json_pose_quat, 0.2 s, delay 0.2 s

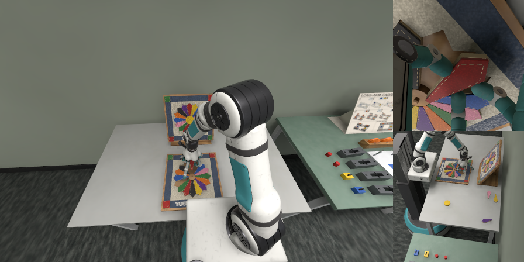R 416 188 38, -7 1 -100, -13 -99 0, 30, tips 0 -24 132, 104 -34 136, 14 19 133, -13 18 132, -104 -34 136. Base. Camera 20 184 797, 66 -4 -75, -5 -100 0
{"arm": {"position": [0.416, 0.188, 0.038], "rotation": [0.003, -0.997, 0.065, 0.033], "gripper": 0.030, "thumb": [0.000, -0.024, 0.132], "index": [0.104, -0.034, 0.136], "middle": [0.014, 0.019, 0.133], "ring": [-0.013, 0.018, 0.132], "little": [-0.104, -0.034, 0.136]}, "base": [0.000, 0.000, 0.000]}

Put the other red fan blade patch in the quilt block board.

{"arm": {"position": [0.416, 0.189, 0.037], "rotation": [0.004, -0.997, 0.066, 0.034], "gripper": 0.028, "thumb": [0.000, -0.023, 0.132], "index": [0.104, -0.033, 0.137], "middle": [0.013, 0.018, 0.132], "ring": [-0.013, 0.017, 0.132]}}
